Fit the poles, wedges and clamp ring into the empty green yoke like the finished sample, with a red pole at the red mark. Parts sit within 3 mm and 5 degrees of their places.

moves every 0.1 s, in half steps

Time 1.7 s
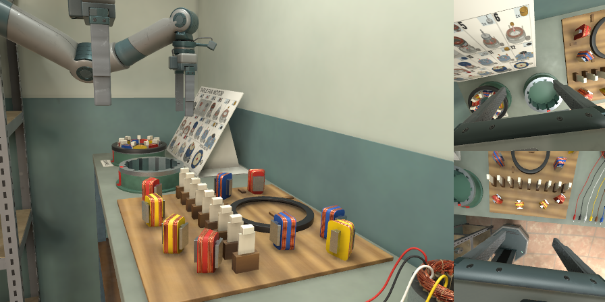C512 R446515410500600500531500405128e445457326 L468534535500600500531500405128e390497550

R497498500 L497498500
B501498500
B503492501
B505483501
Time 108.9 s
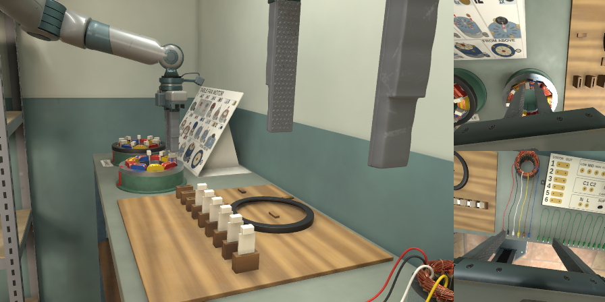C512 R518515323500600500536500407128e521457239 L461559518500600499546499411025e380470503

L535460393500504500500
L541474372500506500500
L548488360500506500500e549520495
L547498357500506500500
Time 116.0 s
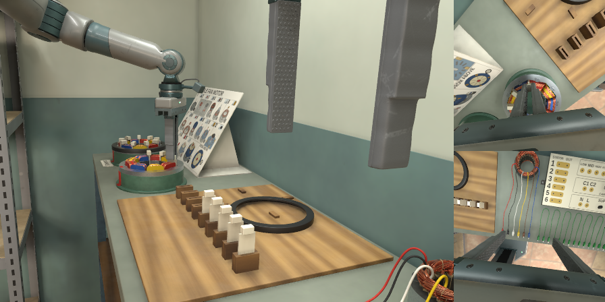C512 R518515323500600500536500407128e521457239 L462564510500600499478499402011e381470503

hold
hold
L498500499500500500514
hold
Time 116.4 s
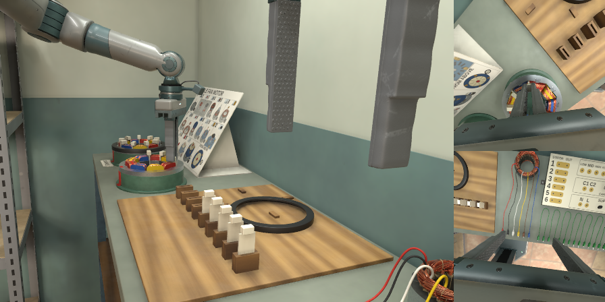C512 R518515323500600500536500407128e521457239 L462565510500600499478499402018e381471503

hold
hold
L498492496
L498474496
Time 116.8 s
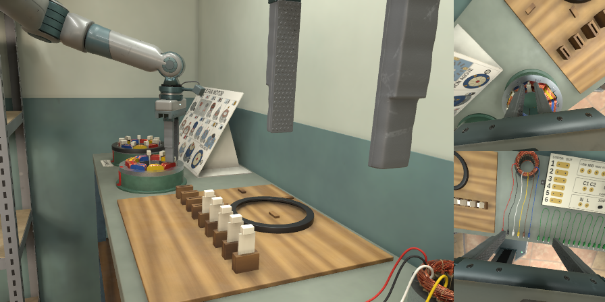C512 R518515323500600500536500407128e521457239 L462565510500600499478499402025e381471503

L502456491
L513444464500494500500
L525446428500488500505
L539458394500480500500
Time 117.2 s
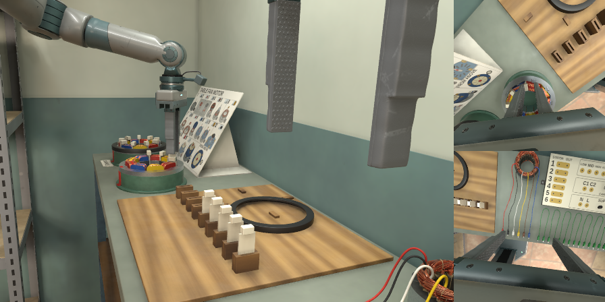C512 R518515323500600500536500407128e521457239 L464558505500600499481499402031e381469503

L546476372500474500500
L551490360500470500500
L550498357500468500500e577536486
L552502355500466500500
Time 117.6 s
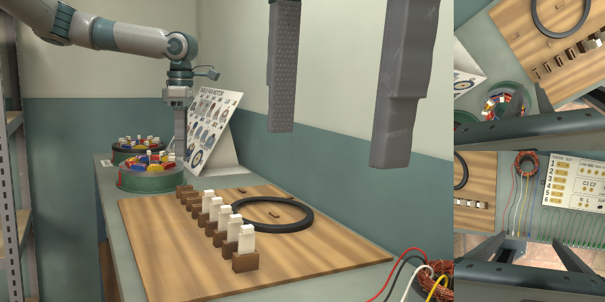C512 R518515323500600500536500407128e521457239 L472555482500600500498500400030e390474502

L553504356500464500500
L552506355499464502500
L552506355499466502500
L552504355500468500500
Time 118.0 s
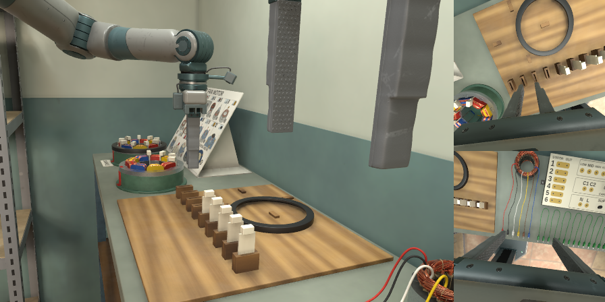C512 R518515323500600500536500407128e521457239 L482556458500600500519500402030e407482497

L551504360500470500500e604548447
L543502379500476500500
L532502406498482499500
L519502443498490499500
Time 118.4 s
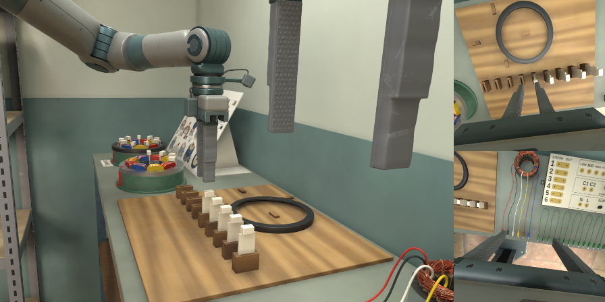C512 R518515323500600500536500407128e521457239 L490557436500600500534500406030e423490488

hold
hold
hold
hold
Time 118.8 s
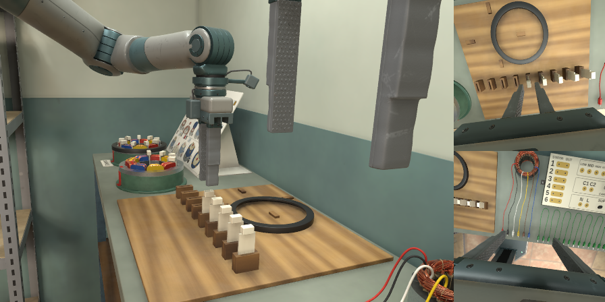C512 R518515323500600500536500407128e521457238 L491557433500600500536500407030e425491486

L498498499
hold
L498506499
L499520502
L499532502502502501500
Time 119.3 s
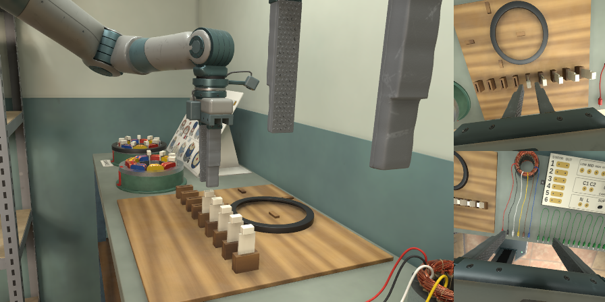C512 R518515323500600500536500407128e521457238 L491558433500600500536500407030e425491486

L499536502
L500528500
L500518500
L498508499501500498470
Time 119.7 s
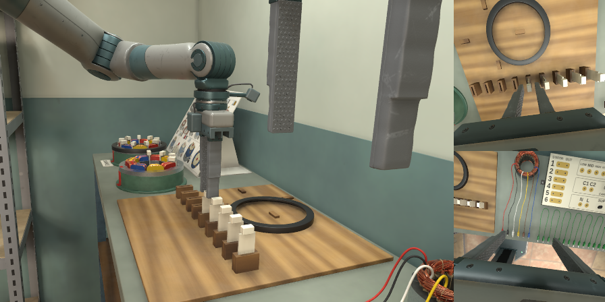C512 R518515323500600500536500407128e521457238 L491564433499600500535500406030e425494485

hold
hold
hold
L499488502
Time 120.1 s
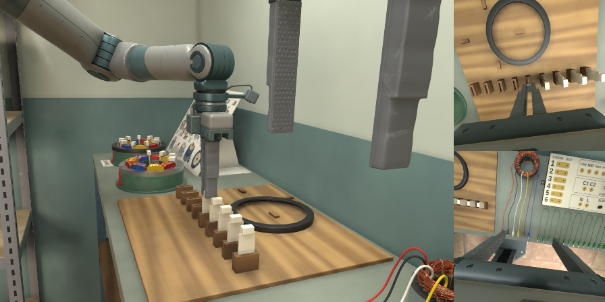C512 R518515323500600500536500407128e521457238 L491564433500600501535501406011e425494485

L499468502
L500446500
L498428499
L488422519500508500500
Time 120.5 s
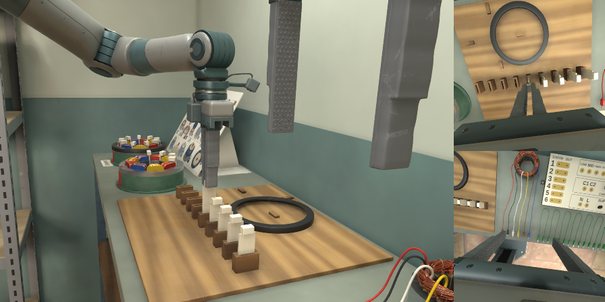C512 R518515323500600500536500407128e521457238 L491557433500600501535501406011e425491486

L470426552499524502500
L449442592499542502500
L433464623499560502500e394434565
L425482639500574500500e379432561
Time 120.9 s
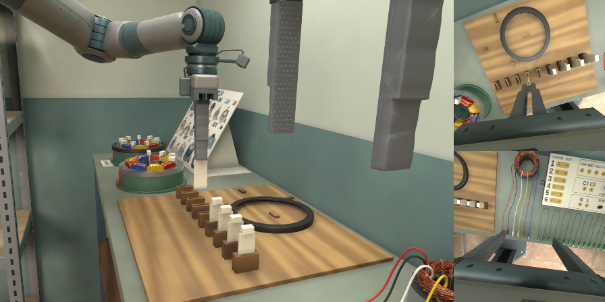C512 R518515323500600500536500407128e521457238 L485547446500600500514500401011e415482494

L422492647500584500500
L423496648500588500500
L423498648500588500500
L422498647501588498500
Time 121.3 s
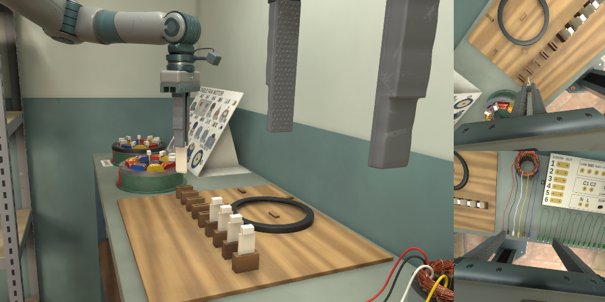C512 R518515323500600500536500407128e521457238 L471546472500600499464499407011e392471502

L422500647501584498500
L429500634501574498500
L439502615503558500500
L456502580503538500500
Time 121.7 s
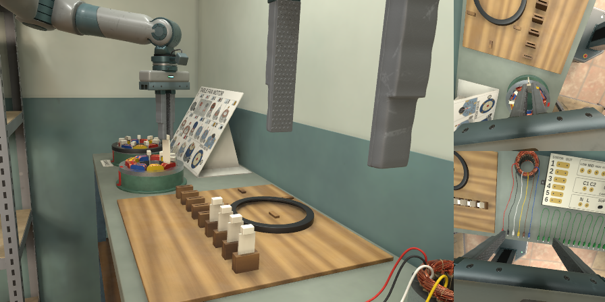C512 R518515323500600500536500407128e521457238 L459546496500600499427500432011e375463504

L475500542503520500500
hold
hold
L500498497
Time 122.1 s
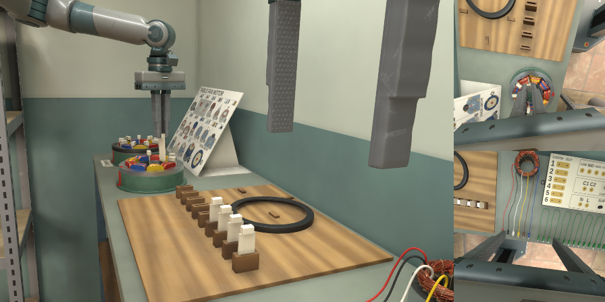C512 R518515323500600500536500407128e521457239 L456547501500600500421500438011e372461504

hold
L500506497
L500522497499502502500
L500542497
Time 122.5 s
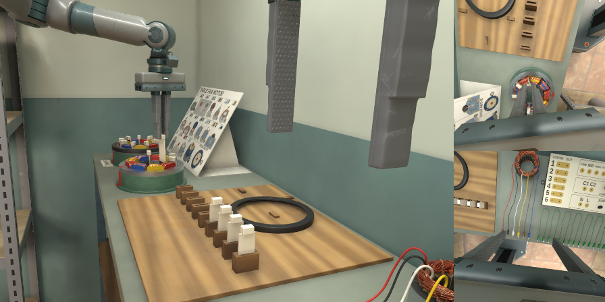C512 R518515323500600500536500407128e521457239 L456548501500600500421500439011e373462504

L498558499
L498566499
L498568499
L497560498e520520498
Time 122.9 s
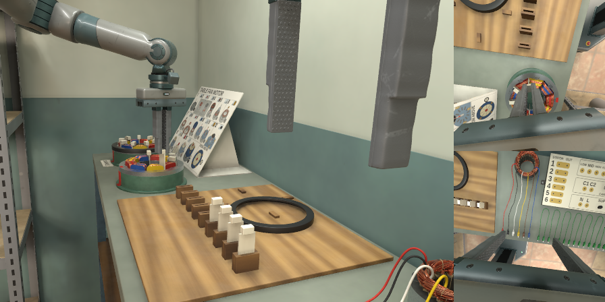C512 R518515323500600500536500407128e521457239 L456558501499600499421499439011e375466503

L498542499
L500524497
hold
hold
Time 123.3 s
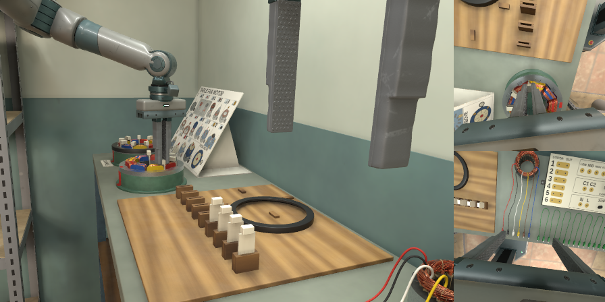C512 R518515323500600500536500407128e521457239 L456565501500600500421499439011e377468503

hold
hold
L497500498500500500514
hold
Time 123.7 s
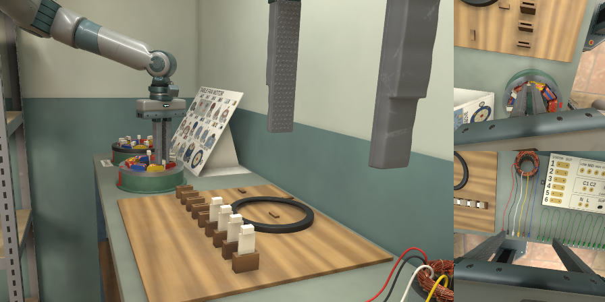C512 R518515323500600500536500407128e521457239 L456565501500600500421500439012e377468503

hold
hold
L498486499
L498464499
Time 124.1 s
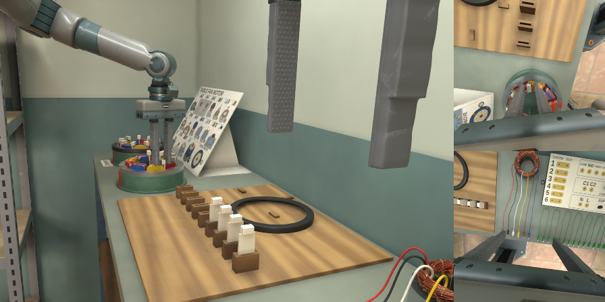C512 R518515323500600500536500407128e521457239 L456565501499600500421499439025e376468503

L509448479500492500500
L526440444500480500500
L545450406500466500505
L560468377500450500500
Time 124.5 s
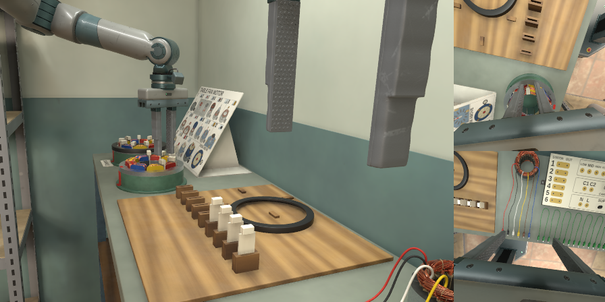C512 R518515323500600500536500407128e521457239 L460556494500600500427500432030e378467504

L567486362499438502500
L572496356500432500500
L571500353500426500500e610554476
L571504353500424500500e616556468
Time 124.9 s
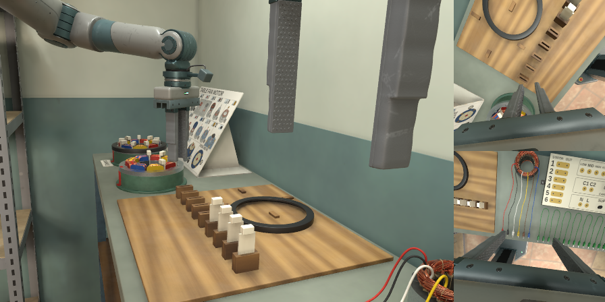C512 R518515323500600500536500407128e521457239 L472555470500600500459500409030e394475501

L570504354500422500500
L570506351500424500500
L571504353498426499500
L568504353498430499500
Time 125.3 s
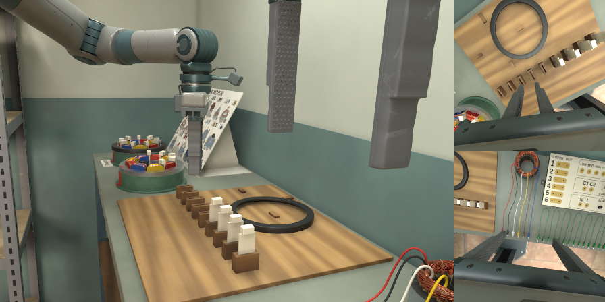C512 R518515323500600500536500407128e521457239 L485556444500600500503500400030e415486493

L563504367498440499500
L553504386500454500500
L537502420500470500500
L517500458500484500500
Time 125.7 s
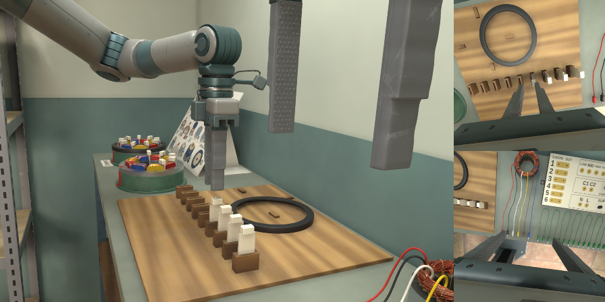C512 R518515323500600500536500407128e521457239 L495557424500600500533500406030e432495481

L504498485
hold
hold
hold
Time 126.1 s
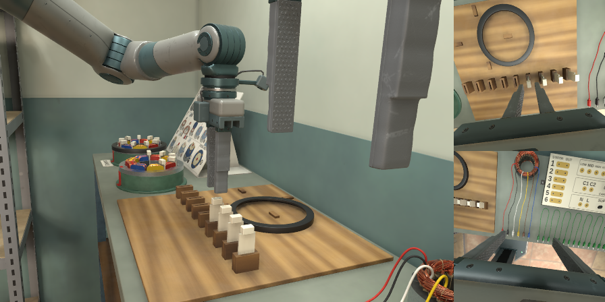C512 R518515323500600500536500407128e521457238 L495557422500600500536500407030e433495479

hold
hold
L499498502
L498500503
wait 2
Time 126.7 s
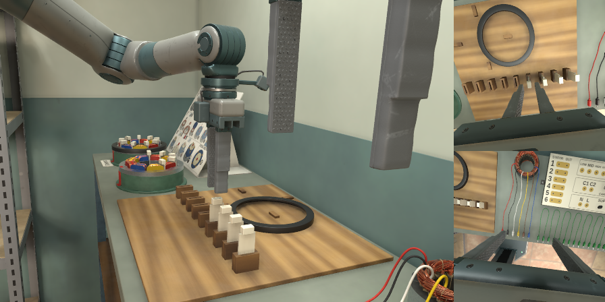C512 R518515323500600500536500407128e521457238 L495557422500600500536500407030e433495479

hold
L497512500e500500500
L496526499501502498500e497506498
L496536499e495510496
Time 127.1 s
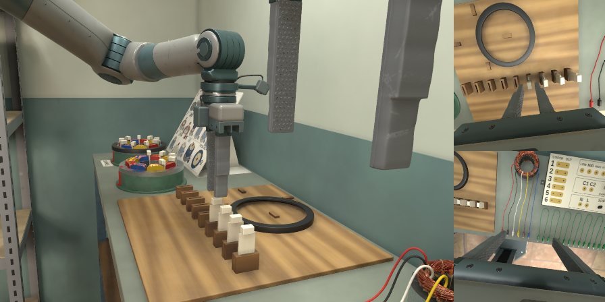C512 R518515323500600500536500407128e521457238 L495560422500600500535500406030e433496479

L496534499
L498522499
L498512499498500499470
hold
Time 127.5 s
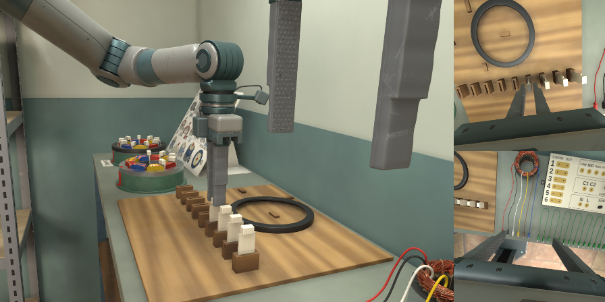C512 R518515323500600500536500407128e521457238 L495564422500600500535500406020e432497479

hold
hold
L497496500
L497480500
L499458502
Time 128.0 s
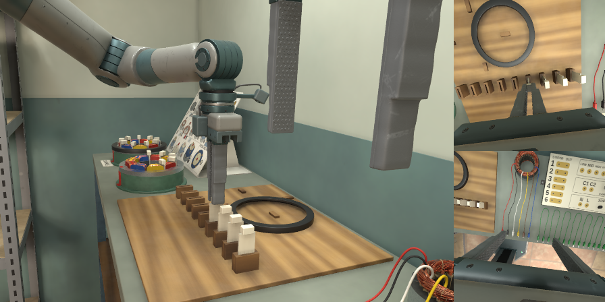C512 R518515323500600500536500407128e521457238 L495563422501600500535500406011e432497479

L500436500
L495424504500504500500
L478426528502518501500
L457436563502538501500
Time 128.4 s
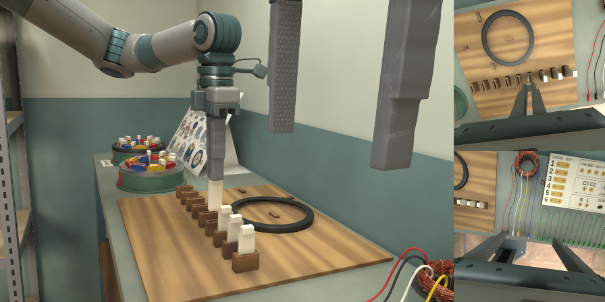C512 R518515323500600500536500407128e521457238 L494551425501600500529500404011e433492482

L436454595499560502500
L425470614499576502500
L420484620500586500500
L421494618500592500500
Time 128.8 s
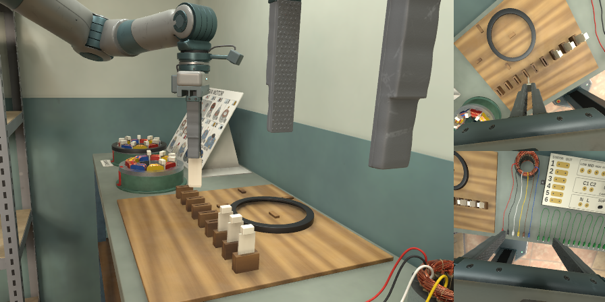C512 R518515323500600500536500407128e521457238 L481546444501600500484500401011e416482494

L423498615500594500500
L426500612502594501500
L426498612503594500500
L424500611503594500500
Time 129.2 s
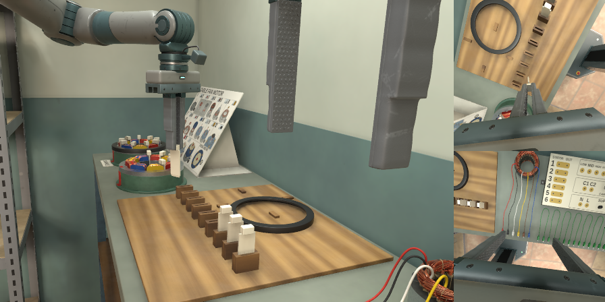C512 R518515323500600500536500407128e521457238 L468546464500600500434500425011e395473501

L425498614501594498500
L423500615500594500500
L421500618500594500500
L420500620503588500500
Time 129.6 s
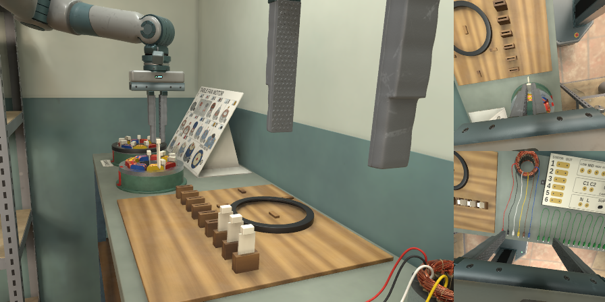C512 R518515323500600500536500407128e521457238 L455546484500600499404500472011e376463504

L429500604503574500500
L442502584503556500500
L465502549
L483500522502514501500
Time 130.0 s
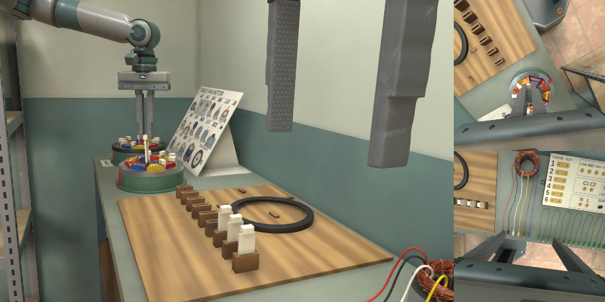C512 R518515323500600500536500407128e521457238 L446547498500600500400500502011e364457503

hold
L498496499500502500500
L500496497
hold
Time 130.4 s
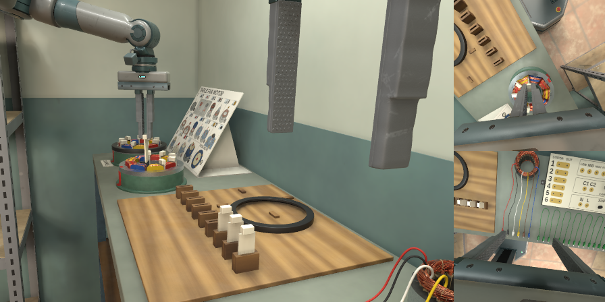C512 R518515323500600500536500407128e521457239 L446547498500600500400500504011e363457503

L500500497
L500514497
L501532496
L501550496500502500500
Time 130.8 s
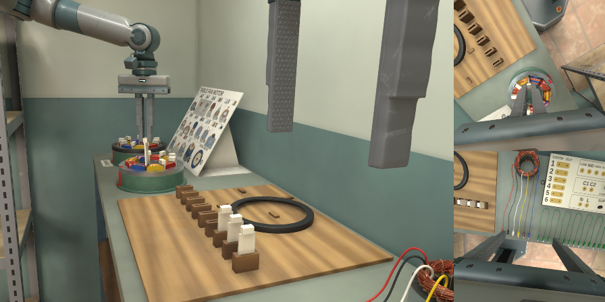C512 R518515323500600500536500407128e521457239 L446550498500600500400500504011e364458503

L500562497
L500568497
L498566499e520522500
L498550499
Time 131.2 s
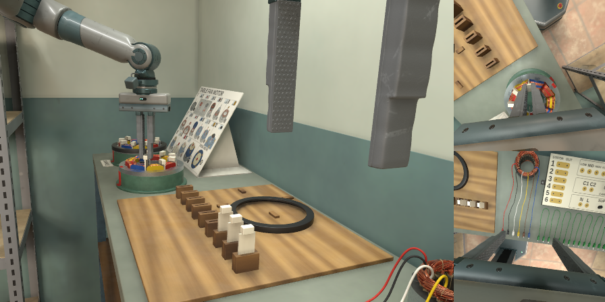C512 R518515323500600500536500407128e521457239 L446562498500600500400500505011e367462503

L500532497
L500514497
L498506499
hold
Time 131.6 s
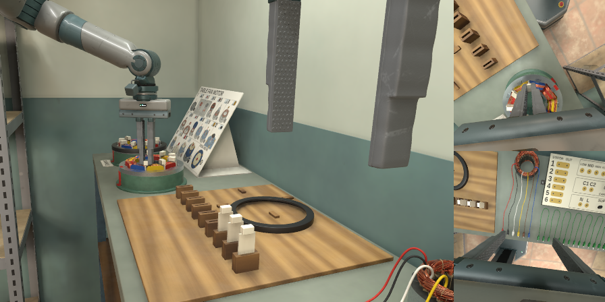C512 R518515323500600500536500407128e521457239 L446565498500600500400500505011e368463503

L498502499
hold
L498502499500500500514
hold
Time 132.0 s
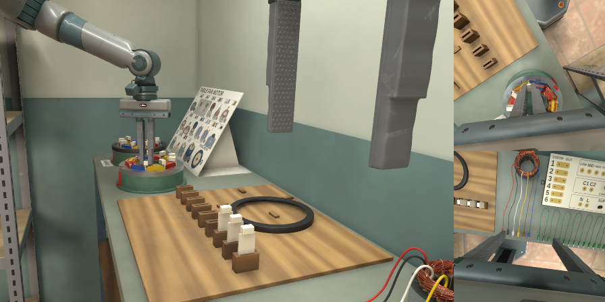C512 R518515323500600500536500407128e521457239 L446565498500600499400500505011e368463503

hold
hold
hold
hold
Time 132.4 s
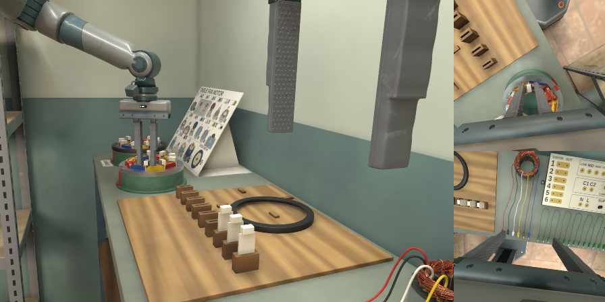C512 R518515323500600500536500407128e521457239 L446566498500600499400500505025e368463503

L498492499
L497474498
L502454491501496498500
L520444465501482498500
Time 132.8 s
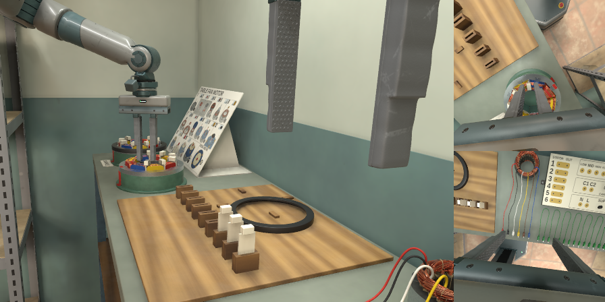C512 R518515323500600500536500407128e521457239 L446561498501600500400501503025e367462503

L542446429500464500505
L562460394499444502500
L576476372499426502500
L581492363499414502500e609556493
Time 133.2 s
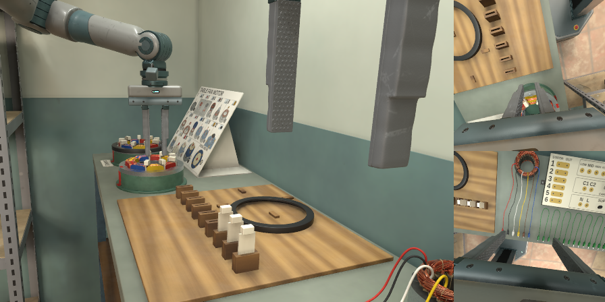C512 R518515323500600500536500407128e521457239 L457555480500600500405500469030e375466504

L583498360500406500500e619562486
L581502363500402500500e626562478
L581502363500400500500e629570468
L580504364500400500500e630572456
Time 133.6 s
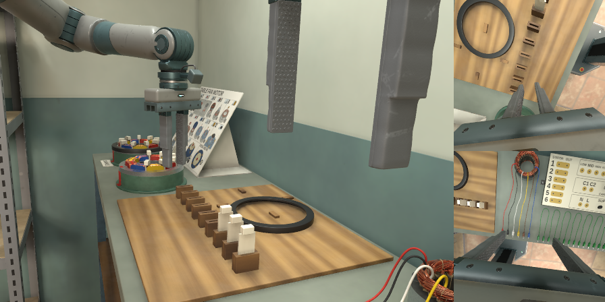C512 R518515323500600500536500407128e521457239 L472555456500600500438501422030e396476500

L580504364500400500500e631574445
L581504363498400499500e633570433
L581504360498402499500
L582502361498406499500
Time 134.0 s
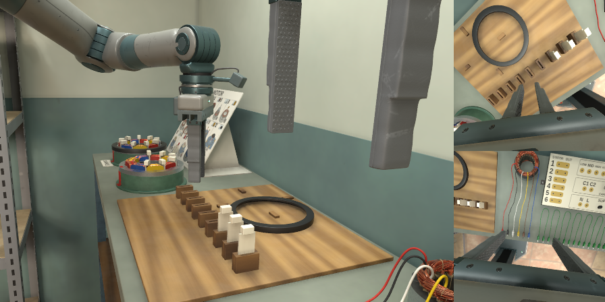C512 R518515323500600500536500407128e521457239 L486556433500600500493500400030e419489490

L580502364500414500500
L569502381500430500500
L554502405500448500500
L531500443498470499500
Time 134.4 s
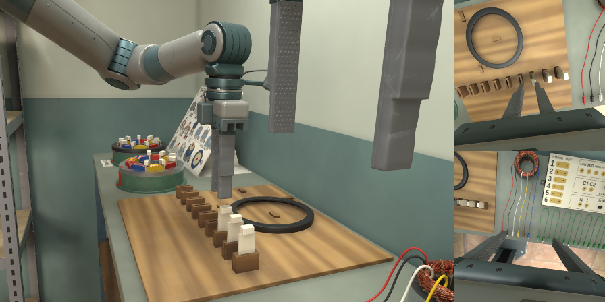C512 R518515323500600500536500407128e521457239 L498557413500600501533501405030e438498474

L512500474498486499500
hold
hold
hold
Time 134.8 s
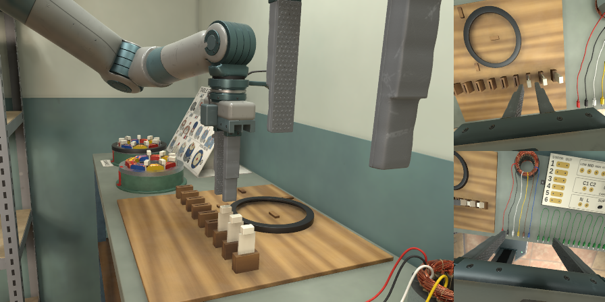C512 R518515323500600500536500407128e521457238 L499557411500600500536500407030e441500471

L500514500500502500500
L500528500500504500500
L499536502
L499532502
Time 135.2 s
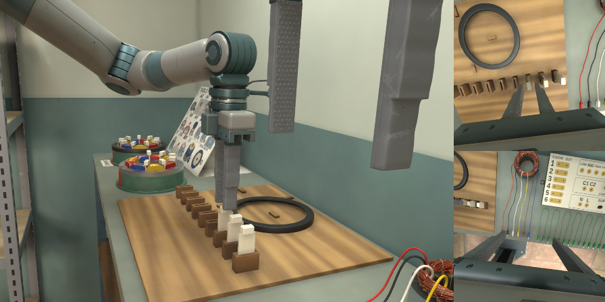C512 R518515323500600500536500407128e521457238 L500562411500600500534500406030e440501471

L499522502
L499512502500500497470
hold
hold
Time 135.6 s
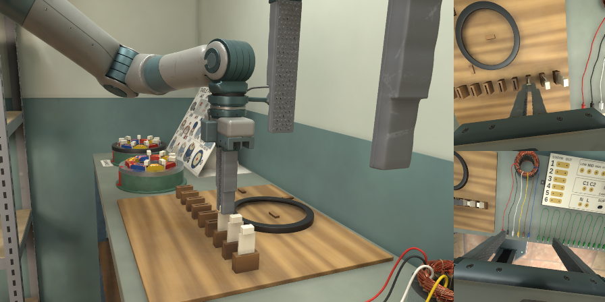C512 R518515323500600500536500407128e521457238 L500564411500600500534500406011e439503471

L498500499500500500500
L498498499
L498480499
L498460499
